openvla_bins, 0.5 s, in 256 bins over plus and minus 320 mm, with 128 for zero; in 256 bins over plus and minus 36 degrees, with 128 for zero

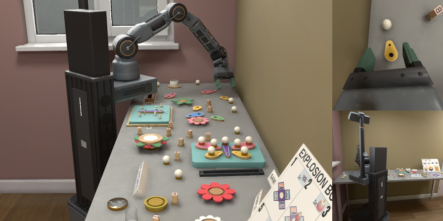R 319 -129 2159, 17 95 -27, -96 10 -26, 68. Base. Camera 612, -2 -95 -30

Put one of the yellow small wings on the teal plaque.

127 134 131 128 128 128 186 128 128 128
